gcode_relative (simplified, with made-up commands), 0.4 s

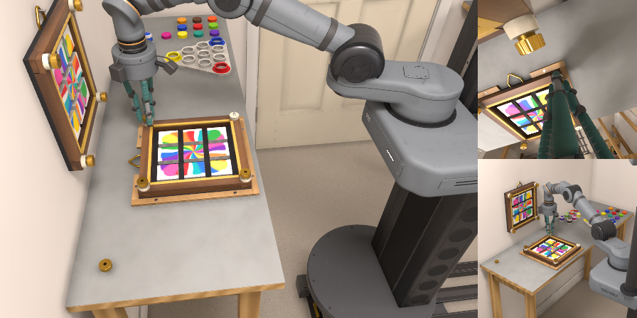R 683 -197 56, 0 -1 -100, 38 -93 1, 22. Camera 544 667 700, -9 -72 -69, -99 12 0

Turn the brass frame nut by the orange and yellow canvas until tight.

G91 G1 X0.4 Y-0.6 Z-0.1 A0.8 B-0.4 C-48.9 S12.9
